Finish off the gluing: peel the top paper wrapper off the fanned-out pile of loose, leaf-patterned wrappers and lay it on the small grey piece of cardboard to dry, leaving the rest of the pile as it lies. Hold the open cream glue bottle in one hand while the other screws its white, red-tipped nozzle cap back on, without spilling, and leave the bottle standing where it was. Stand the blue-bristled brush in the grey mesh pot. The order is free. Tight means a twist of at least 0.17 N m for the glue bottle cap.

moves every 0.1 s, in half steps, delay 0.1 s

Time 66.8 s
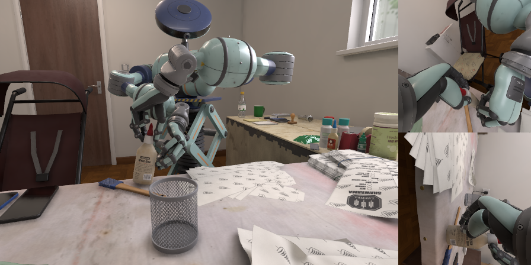C512 R471556396437556447562495421003t516540622i523555625m506561625r490542558e423499484 L467536395499600498594500466017t516469624i523439625m507435625r490457556e561490427

Rt501513495i499494497m500492497
Rt502516493i498493497m499490496r500500501
Rt502513494i499494498r500501499
Rt501502500i499498500m499496499r500501497
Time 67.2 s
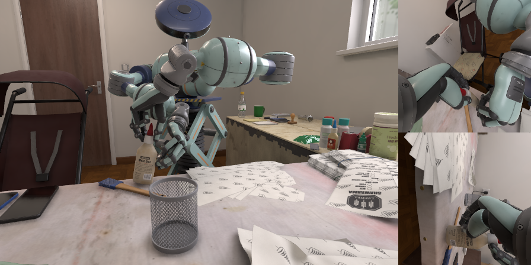C512 R471556396437556447562495421000t515547620i523554624m506558624r490542559e424499484 L467535395499600498594501466017t516469624i523439625m507435625r490457556e561490427

Rt500492503i500502501m500501501
Rt500491504m500502501r500501498 Lt505469486m498518493
Rt500493502r500500501
Rt501506498i500497499m500496498r500499503
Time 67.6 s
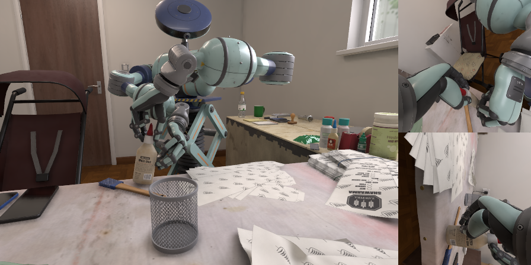C512 R471556396437556447562495421004t515539623i523555625m506561625r490543556e423499484 L467536395499600498594500466017t516469624i523439625m506435625r490457556e561490427

Rt502518492i499491496m499490495r500499502
Rt503521490i498489495m499487494r499500500
Rt502513494i498493497m499490496r500501498
R501496506i498493497r500501498
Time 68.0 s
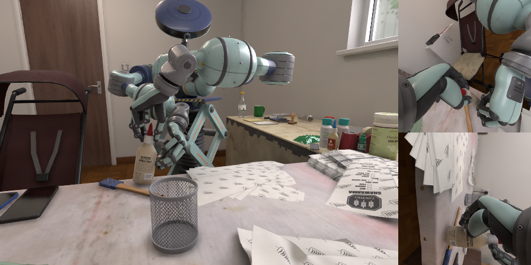C512 R471556396437556447562495422000t515548619i523553624m506557623r489542558e424499484 L467535395499600498594501466017t517469624i523439625m505435625r490457556e561490427

R508492512e504514501
R515490517497500504500t503507497i499494498m500495498 Lt502470487
R516490520496494507500t501492502i501507501m500506501r500499503e507496497
R518490522494490511500t501472505i502522502m500520502r500497507e507476495
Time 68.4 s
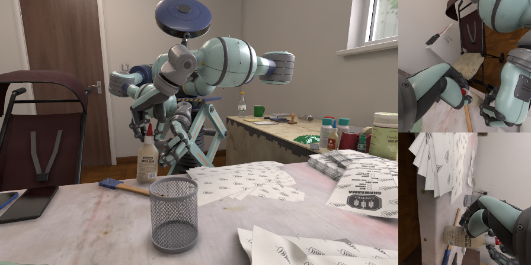C512 R474555399436554445563496423000t515547620i523555624m506557623r490543557e424498484 L467535395499600498594500466016t518468624i523438625m505436625r490457556e561490427

R517490524491486514500t500465504i503527501m500524502r500499506e511460494
R514492521492484517500i500522500m500519501r500499506e518456493 Lt499476490i499511496m500513495
R511492517495488515500r500500504e515464497 Lt498476490
R506496511496492509500i499503500r500499503e511480498 Lt497479492i499510497m501511496
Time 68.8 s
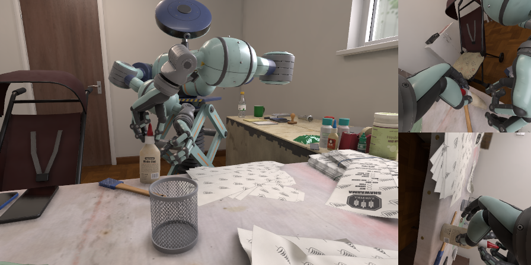C512 R477553403437543436571499430053t515513624i524582625m506581625r490541565e427489483 L468536395500600498594500466017t518468624i524438625m505436625r490457556e561490427

Rt500498500m500501500 Lm501512496
R501500504 Li498509497m500513495
Lt500480493
hold
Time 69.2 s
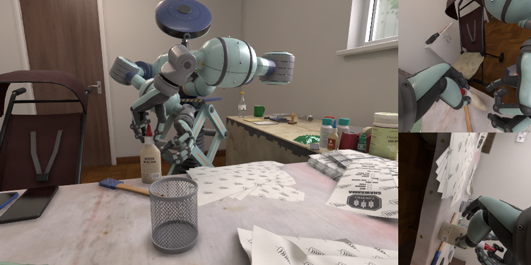C512 R477553403437542434572500431056t515511624i524582625m506582625r490540566e428487482 L468536395500600498594500466017t515468624i524439625m506434626r490457556e561490427

Lt501480493m500514494
hold
L502498502500496500500
L502494502500490500500
L504492503500480500500
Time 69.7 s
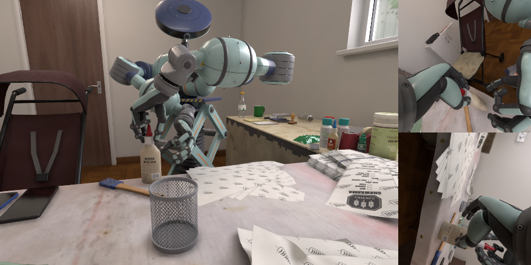C512 R477553403437542434572500431056t515511624i524582625m506582625r490540566e428487482 L468536395500600498595500468017t515469624i524439625m506435626r490457556e562490427

L505494505500472500500
L507494506500466500500
L507496506500464500500e509492504
L507496506500464500500e504488501
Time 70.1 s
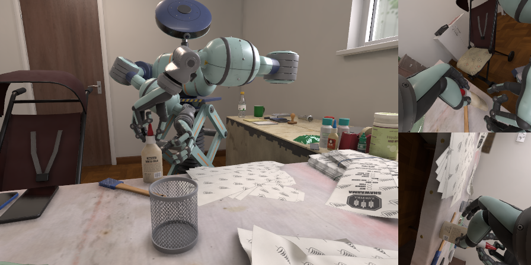C512 R477553403437542434572500431056t515511624i524582625m506582625r490540566e428487482 L469535396500600498599499489017t515469624i524439625m506435626r490457556e567488429

L507498506498464500500
L507498506498464500500t502479493m499514494
L507496506500464502500t503478492i498509497m499515494
R498498498 L507498506500464502500
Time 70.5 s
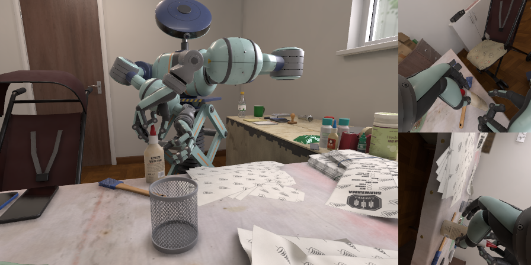C512 R477553403437542434572500431056t515511624i524582625m506582625r490540566e428487482 L470535396501600498599499516017t515469624i524439625m506435626r490457556e571486431

R490500488 L509500506500464500500t502479492m500514494
R482504480 L505498505500468500500t501477492m500515494
R478504477 L503500505500476500500t502474490i498511496m500516493
R480504479 L502502502500486500500t502471488i498513495m499518492
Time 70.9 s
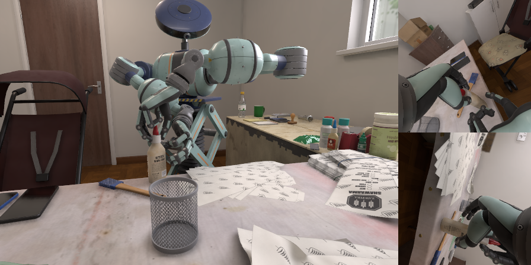C512 R474554400437542435572500431056t515511624i524582625m506582625r490540566e427487483 L471535397501600498592500540017t516469624i524439625m506435626r490457556e573486432

R481502482 Lt502470487m499518491
R487502485
hold
hold
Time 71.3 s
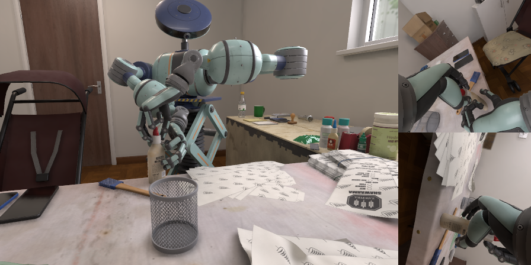C512 R471554396437542434572500431056t515511624i524582625m506582625r490540565e426488483 L471536396501600498590500544016t516468623i524439625m506435626r490457556e573486432

hold
R498496502t500504500i500497500m500497500
Rt500506500i500495500m500495500
R498496502i500495500
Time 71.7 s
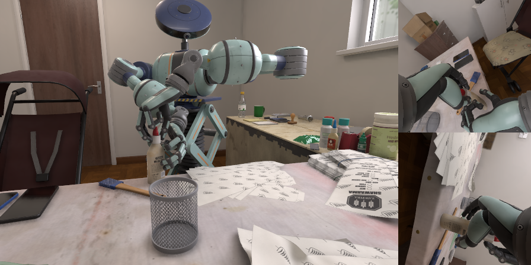C512 R471554396437542434572500431053t515513624i524581625m506581625r490540565e426487483 L471536396501600498590500544016t516468624i524439625m506435626r490457556e573486432

R497496504t500504500i500495500m500495500
Rt500504500i500495500m500495500
Ri500495500m500495500
Rt500504500i500495500m500495500
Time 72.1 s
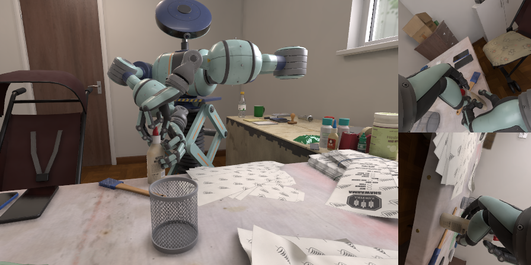C512 R471554396437542434572500431041t515519624i524574625m506574625r490540565e426487483 L471536397501600498590500544016t516468624i524439625m506435626r490457556e573486432

Rt500504500i500495500m500495500
Ri500495500m500495500
Rt500504500i500495500m500495500
Rt500504500i500495500m500495500
